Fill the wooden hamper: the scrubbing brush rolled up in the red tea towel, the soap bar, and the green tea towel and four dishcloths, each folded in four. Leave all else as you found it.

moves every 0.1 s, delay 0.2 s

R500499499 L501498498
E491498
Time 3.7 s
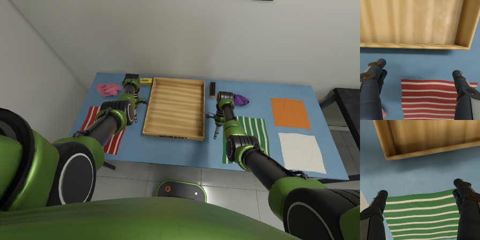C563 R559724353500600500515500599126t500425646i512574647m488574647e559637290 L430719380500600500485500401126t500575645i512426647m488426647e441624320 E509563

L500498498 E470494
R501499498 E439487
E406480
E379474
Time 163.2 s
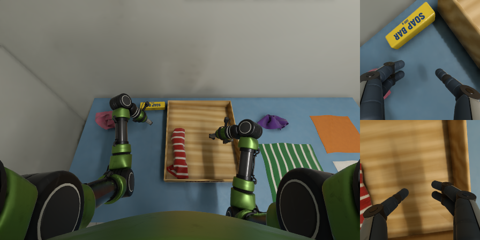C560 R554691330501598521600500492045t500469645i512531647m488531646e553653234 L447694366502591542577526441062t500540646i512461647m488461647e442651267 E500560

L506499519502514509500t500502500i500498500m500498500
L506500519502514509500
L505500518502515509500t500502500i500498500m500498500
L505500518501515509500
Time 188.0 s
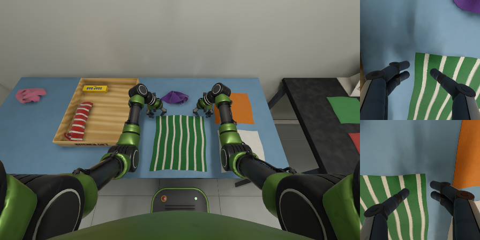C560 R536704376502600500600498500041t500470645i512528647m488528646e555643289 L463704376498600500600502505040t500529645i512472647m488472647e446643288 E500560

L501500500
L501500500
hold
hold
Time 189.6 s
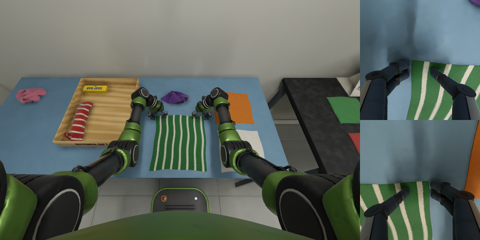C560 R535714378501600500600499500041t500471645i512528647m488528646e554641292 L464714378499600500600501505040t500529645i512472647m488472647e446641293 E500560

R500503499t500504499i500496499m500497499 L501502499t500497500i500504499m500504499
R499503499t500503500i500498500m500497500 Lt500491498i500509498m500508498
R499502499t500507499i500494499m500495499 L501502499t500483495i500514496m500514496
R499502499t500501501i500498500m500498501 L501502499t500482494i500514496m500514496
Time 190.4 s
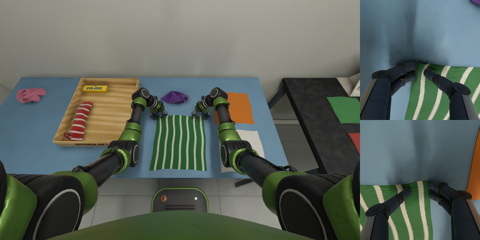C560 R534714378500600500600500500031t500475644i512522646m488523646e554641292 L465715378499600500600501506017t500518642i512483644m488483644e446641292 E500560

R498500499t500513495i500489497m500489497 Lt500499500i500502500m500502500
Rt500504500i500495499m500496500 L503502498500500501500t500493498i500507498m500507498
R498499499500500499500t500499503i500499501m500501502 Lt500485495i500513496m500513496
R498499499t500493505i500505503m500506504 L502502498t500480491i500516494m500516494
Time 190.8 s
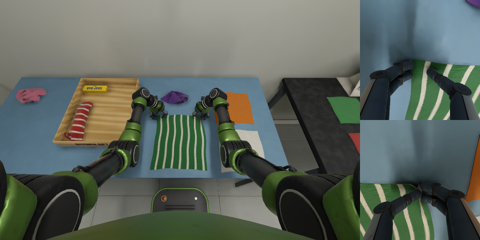C560 R534715377501600500600499499000t500493638i512509642m488508641e554641292 L465714378499600500600501506025t500521645i512480646m488479646e446641292 E500560

R498500499500500499500t500488505i500509503m500510504 L501500499500500501500t500482492i500515495m500515495
R498500499t500490505i500507503m500508503 L502499499t500492497i500508498m500508498
R498501498500500499500t500490504 L502499499500500501500t500499501i500502501m500503501
R498502498t500494503 Lt500501502i500500501m500501501
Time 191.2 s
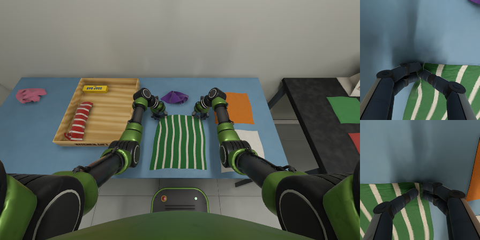C560 R533715377502600500600498499011t500487643i512515645m488514645e553641292 L466715378498600500600502506000t500506639i512493642m488492642e447641292 E500560

R498503498500500499500t500502500i500496499m500496499 L502501499500500501500t500502502i500499501m500499501
Rt500507497i500492497m500492497 Lt500503503i500498502
Rt500508497i500491497m500491497 L501500499500500501500t500504503i500497502m500497502
R500502498500500499500t500504499i500495499m500495499 L501500499
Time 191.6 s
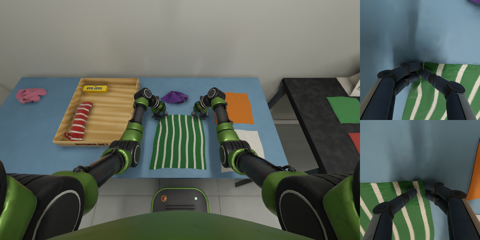C560 R532714378503600501600497499012t500486644i512515646m488515646e553641293 L467715378497600500600503506000t500508641i512492644m488492644e447641292 E500560

Rt500499501i500500501m500499501 Lt500504502
Rt500497502m500501501 Li500498501m500498501
Rt500496502i500502501m500502501 Lt500504502
Rt500496502i500502501m500502501 Li500498501m500498501
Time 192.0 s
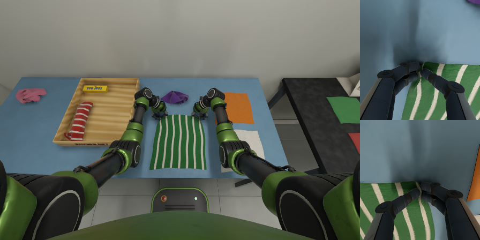C560 R532715377504600501600496499001t500492642i512510645m488509645e553641292 L467715378496600500600504506002t500509643i512490645m488490645e447641292 E500560

R499501499499500499500t500499501i500499500m500499500 L501502499500500501500t500501501i500501500m500500501
R497502499499500497500t500502500i500497499m500497499 L503502499500500502500t500498499i500503499m500503499
R496502499500500496500 L505503499500500503500t500497499i500504499m500504499
R496502499t500502500i500497499m500497499 L504503499500501503500t500497499i500504499
R497502499500500498500 L503502499
L503502498499500501500m500503499
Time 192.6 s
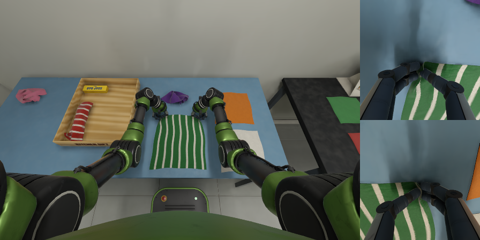C560 R532715378506600500600494500000t500493642i512509645m488509645e552641293 L468715378494600500600506506000t500508642i512492645m488491645e448641293 E500560

R498502499m500497499
Ri500497499 L502502498
R498502498 L502502498500500500500
hold
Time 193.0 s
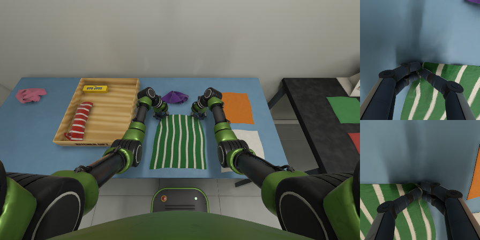C560 R531715378508600500600492500000t500494642i512509645m488509645e551641293 L469715378492600499600508505000t500507642i512492645m488491645e449640293 E500560

hold
hold
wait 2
R500498497500500500500 L500498497500500500500
R500493496501500500500 L500493496501500500500
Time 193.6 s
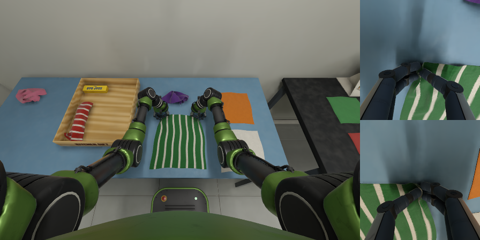C560 R530715378508600500600492499000t500494642i512509645m488509645e551641293 L469715378492600500600508506000t500507642i512492645m488491645e449640293 E500560

R500488494 L500489494m500503499
R500485493502500500500t500501500i500497499m500497499 L500486493502500500500i500503499
R500484491502500500500 L500485492502500500500t500498500
R500484491502500500500 L500484491502501500500m500502500
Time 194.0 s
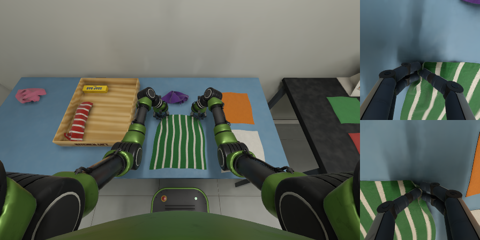C560 R530712376508600501600492499000t500493642i512509645m488508645e551642290 L469712377492600500600508506000t500507642i512493645m488493645e449642290 E500560

R500484490503500500500 L500483489503501499500
R500484488504500500500 L500483487504501499500t500497499m500503499
R499482485504500501500t500502499 L499482485504500499500i500503499
R499481483505500501500 L499481483505500499500m500503499
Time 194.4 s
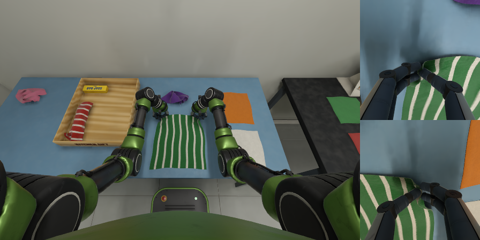C560 R530707373508600505600492499000t500493643i512508645m488508645e552645285 L469707374493600504600507505000t500507643i512493645m488493645e448644285 E500560

R499481481505500501500 L499481480505500499500i500504499
R500481479505500500500 L500482479505501499500
R500481478504500500500 L500482479505501499500
R500482478505500501500 L500482478505501499500m500503499
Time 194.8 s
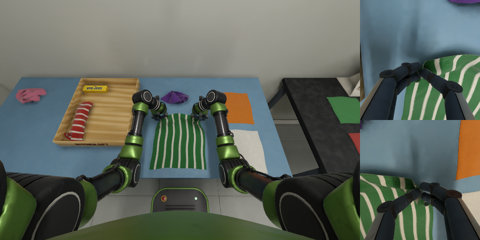C560 R530700367507599511600493499000t500493642i512508645m488508645e552649276 L469700368494599510600505505000t500507643i512493645m488493645e448648276 E500560

R500483478505500501500 L499482477505500499500
R500483477506500501500 L499482477506501499500
R499482476506500501500 L499482476506501499500
R499482475507500501500 L499482474506501499500
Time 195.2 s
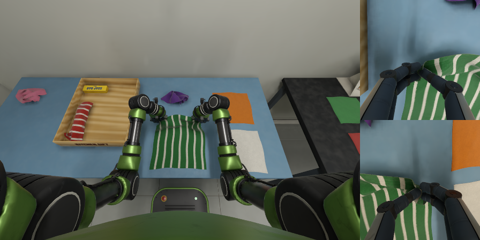C560 R530693360506598518600494498000t500493642i512508645m488508645e553652266 L469693360496598517600504505000t500507643i512493645m488493645e447651266 E500560

R499483474507499501500 L499484473506501499500
R500485474507499500500 L499486473507501499500
R500489474506500501500 L500489474507501499500
R499492475506500501500 L500492475507501499500
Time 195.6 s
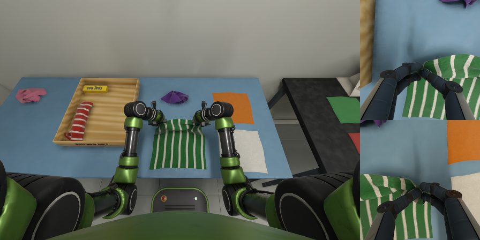C560 R530687351505596526600496498000t500493642i512508645m488508645e554654255 L468687352497597525600502503000t500507643i512493645m488493645e446653255 E500560

R499496475506500501500 L499495475506501499500
R499499476506499500500 L499498476506501500500
R500500476506499500500 L499500476506501500500
R500501477506500501500 L500502476506501499500
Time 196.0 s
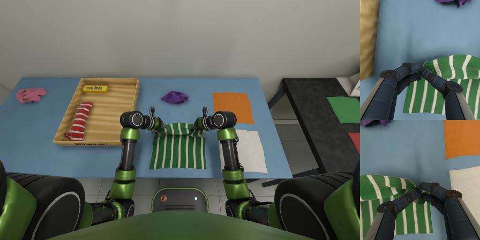C560 R529685343504594534600497498000t500493642i512508645m488508645e556654243 L468684343499594533600501502000t500507643i512493645m488493645e445654242 E500560

R500502477507500501500 L499502476506501499500
R499502477507500501500 L499502477506501499500
R499502477506499501500 L499502477506501499500
R499503477506499501500 L500503477507500499500
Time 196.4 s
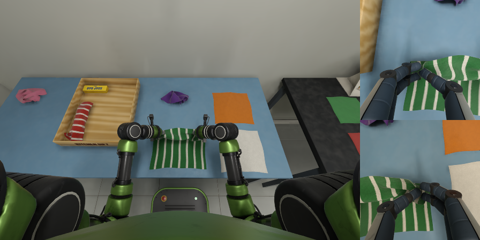C560 R529685335503591541600498499000t500493642i512508645m488508645e558653230 L468685335500592540600500501000t500507643i512493645m488493645e444653230 E500560

R500504477506500500500 L500504477507500500500m500503499
R500506477506500500500 L499506477506500500500
R500509478506500500500 L499508478506501500500
R499512478506500500500 L499512478506501499500
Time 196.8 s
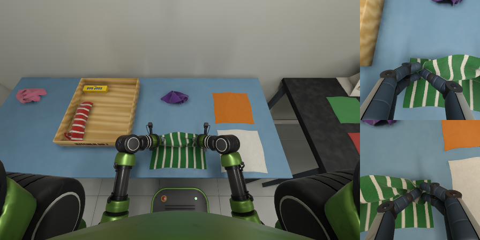C560 R529686327502588548600498499000t500493642i512508645m488508645e560650218 L468686327501588548600499501000t500507643i512493645m488493645e443650217 E500560

R499514478506500500500 L500514478506500499500t500496499
R499515479506500500500 L499516478506500500500
R499516479506500500500 L500516478506500500500
R499517479506500500500 L499516478506500500500i500504499m500504499
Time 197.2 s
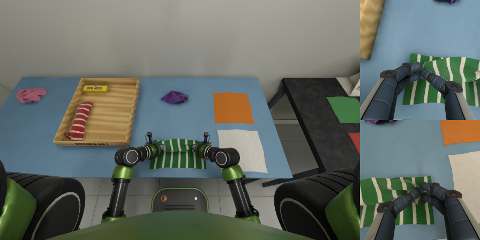C560 R529691319502584554600498499000t500493642i512508645m488508645e564645206 L468690319502584554600498500000t500507643i512493645m488493645e442645205 E500560

R499516479506500501500 L499516479506500500500
R500516480506499500500 L499516480505500500500i500505498
R500516480506500500500 L500516480505500500500t500495498
R499516481505500500500 L500517480505500500500m500504498
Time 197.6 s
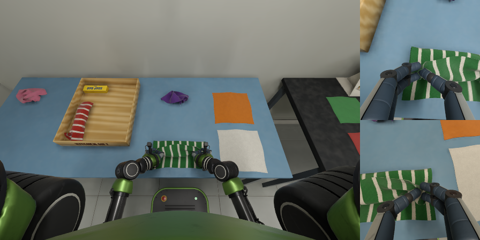C560 R528696312502580560600499499000t500493642i512508645m488508645e570640198 L467696312501580560600498500000t500507644i512493646m488494646e440639195 E500560

R499517481505500500500 L500518481506500500500
R500516482505500500500 L499516482505500499500
R500512488 L499511488503500500500
L499505494502500500500
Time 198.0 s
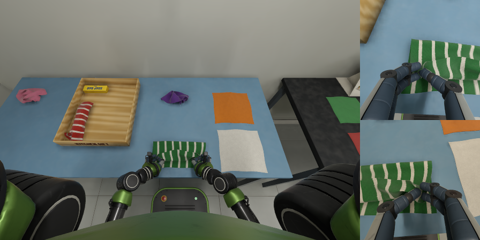C560 R528702305502575566600499499000t500493642i512508645m488508645e578635194 L467702305502576566600498500000t500507644i512494646m488494645e436635189 E500560

L500502499
hold
L500500501
hold
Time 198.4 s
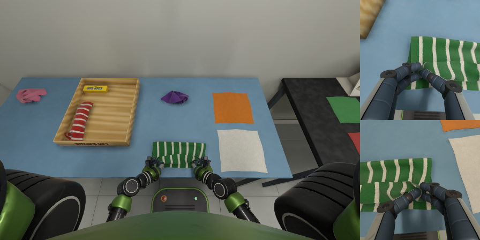C560 R528704303502574567600499499000t500493642i512508645m488508645e583634194 L467704303502574567600498499000t500507644i512494646m488494645e435632186 E500560

hold
hold
R500500501
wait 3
R500503496501500499500 L499503496
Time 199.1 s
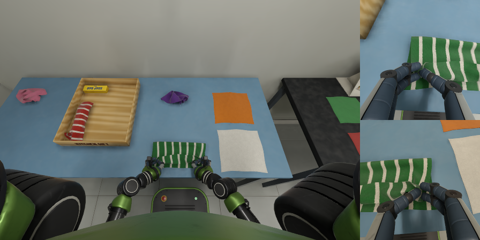C560 R528704303502574567600499499000t500493642i512508645m488508645e583634194 L467704303502574567600498499000t500507644i512494646m488494645e435633186 E500560

R501506491502500499500 L498506492501500499500
R501509488502500499500 L498508490502500499500
R502509488502501499500 L498509491503501499500
R502509490502501499500 L498508492503501499500
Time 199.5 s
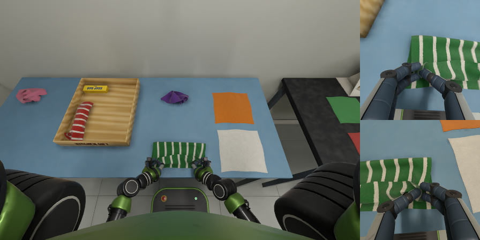C560 R529705302502573568600498499000t500493642i512508645m488508645e586633195 L467705302502574568600498499000t500507644i512494646m488494645e436632185 E500560

R501507492503500499500 L498508493
R501507493503500499500e524498518 L498508494502500499500
R500507494503500499500e523499520 L498508495503500499500
R500507495503500499500e521499520 L498507496
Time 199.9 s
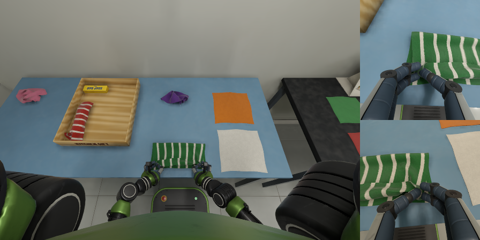C560 R529709298504571570600497498000t500493642i512508645m488508645e594632199 L466708299504571570600497498000t500507644i512494646m488494645e439630183 E500560

R500507495503500500500e518500519 L498506496503500500500
R500506496503500500500e515500518 L498507497503500500500
R500506497m500497500e512501517 L498506497
R500503499502501500500e507500512 L499504499
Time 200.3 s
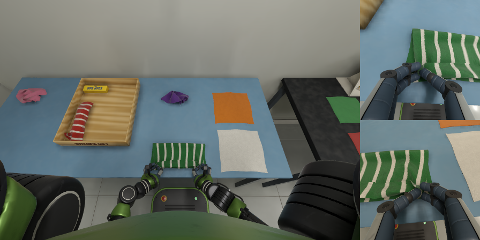C560 R529711296504569573600496498000t500493642i512508645m488508645e602631206 L466711297504569572600496498000t500507644i512494646m488494645e442630182 E500560

L499502500501500500500
Ri500497499m500497499
hold
R500500501500500500500
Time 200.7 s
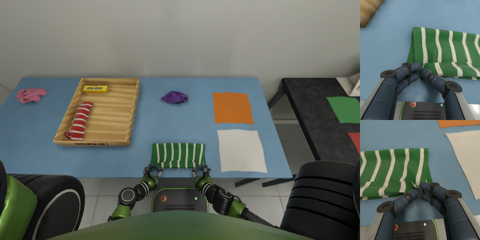C560 R529713295504567574600496498000t500493643i512508645m488507645e605632211 L465712296504567574600496498000t500507644i512494646m488494645e444630182 E500560

hold
hold
hold
hold
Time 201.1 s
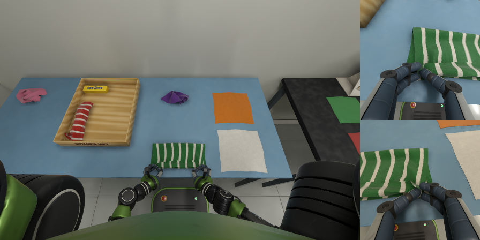C560 R529713295504567574600496498000t500493643i512508645m488507645e605632211 L465713296504567574600496498000t500507644i512494646m488494645e444630182 E500560

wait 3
L499501501
hold
hold
L500500500
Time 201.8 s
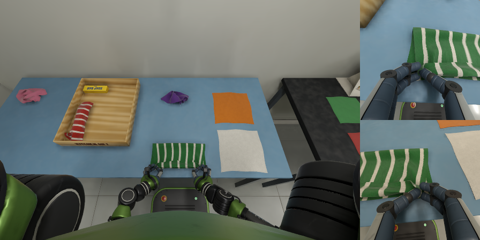C560 R529713295504567574600496498000t500493643i512508645m488507645e605632210 L465713296504567574600496498000t500507644i512494646m488494645e444630182 E500560

R499500500
hold
R500500500 L499500500t500498499i500502499m500502499
R502500500t500502500 L498500501t500504501i500496501m500496501
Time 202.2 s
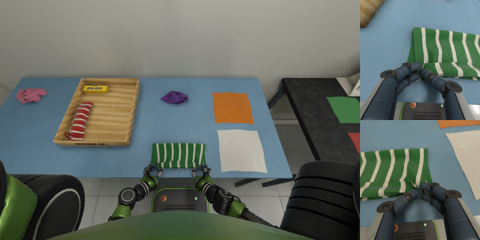C560 R529713295504567574600496498000t500493643i512508645m488507645e605632210 L465713296504567574600496498000t500507644i512494646m488494645e445630182 E500560

R503500500t500500501i500499500m500500499 L497500501t500507502i500493501m500493501
R503500500t500493502i500505501m500506501 L497500501t500509502i500492501m500492501
R502500500t500490502i500508501m500509501 L497500500t500508501i500493500m500493501
R502500500t500491502 L497500500m500494500
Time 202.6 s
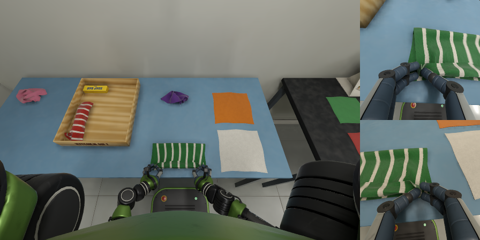C560 R530713295504567574600496498000t500492643i512508645m488508645e605631210 L464713296504567574600496498005t500511645i512489646m488490646e448630183 E500560

R503500500t500492501i500508501m500507501e496499491 Lt500505500i500495500m500492500
R503500499m500505501e495499490 L498501500t500504500i500495500m500492500
R502500499t500494500i500506500m500506500e496499492 Lt500505500i500494500m500490500
R502500500i500505500m500505500e497499494 Lt500505500i500495500m500490501
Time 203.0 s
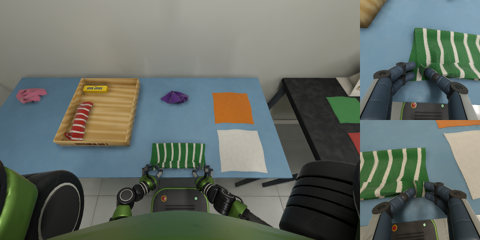C560 R531713295504567574600496497019t500481645i512517646m488517646e604631208 L463712296504567574600496498019t500519645i512483646m488482646e453630183 E500560

R502500500t500495500i500506500m500506500e496499494 Lt500507500i500495500m500489501
Ri500504500e496499494 Lt500505500m500491501
Lt500504500
hold
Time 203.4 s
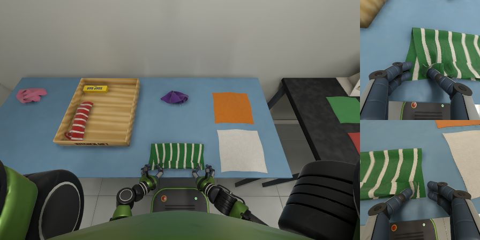C560 R532713295504567574600496498031t500476645i512524646m488523647e603630205 L463712296504567574600496498032t500525645i512477646m488474646e455630183 E500560

Lt500499500i500501500
Lt500495499i500504499m500502500
Lt500492498i500506499m500505500
Lt500492498i500506499m500507499
Lt500494499i500505499
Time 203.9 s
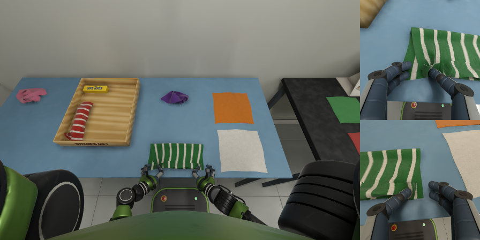C560 R532713295504567574600496498034t500474646i512525646m488525647e602630204 L463712296504567574600496498034t500526645i512476646m488472646e455630183 E500560

Lt500498500
L500500501t500501501i500500501m500501501
R500500500
hold
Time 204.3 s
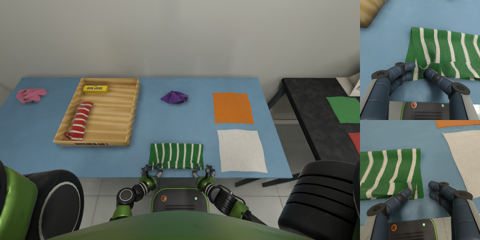C560 R532713295504567574600496498034t500474646i512525646m488525647e602630204 L463713296504567574600496498020t500518644i512483645m488478645e455630183 E500560

hold
R500500499498500500500e496500494 L500501499497500500500
R500500497495500500500e493499490 L500501497495500500500t500501501
R500500496493500500500e490499487 L501501496494500500500m500499500
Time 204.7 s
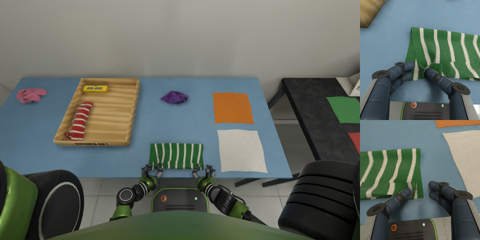C560 R532713295504567574600496498034t500474646i512525646m488525647e602630204 L463712296504567574600496498022t500519644i512482646m488478646e455630183 E500560

R498500495493499500500e488498486 L501501495493500500500
R498500495493499501500e488499487 L501501495493500500500
R498500495493499501500e488499488 L500501494493500500500
R498499495493500501500 L500501495493500500500
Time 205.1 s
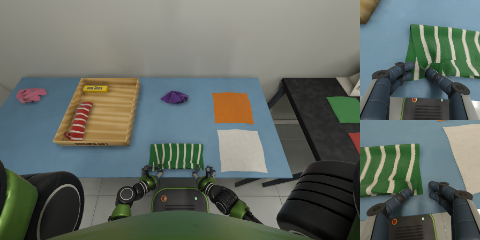C560 R532713293504572569600496498034t500474646i512525646m488525647e599630200 L464712295504572569600496498023t500520645i512482646m488478646e451630182 E500560

R499499495493500500500 L501501495493500500500
R499500495493500500500 L501501495493500500500
R499500495493499500500 L500501495493500500500
R499499495493499501500 L499501494493500500500
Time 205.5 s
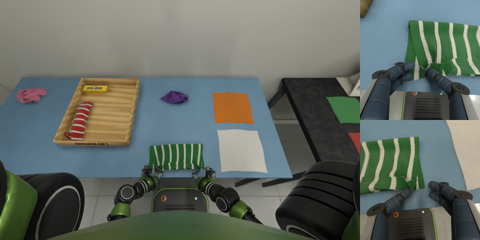C560 R532713291504578563600497498034t500474646i512525646m488525647e596629197 L464712293504578563600496499023t500520645i512482646m488478646e449629182 E500560

R499498495493500501500 L499500494493500501500
R499498494493500501500 L500499494493500501500
R499497494493500500500 L500498494493500500500
R499497494493500500500 L500497495493500500500
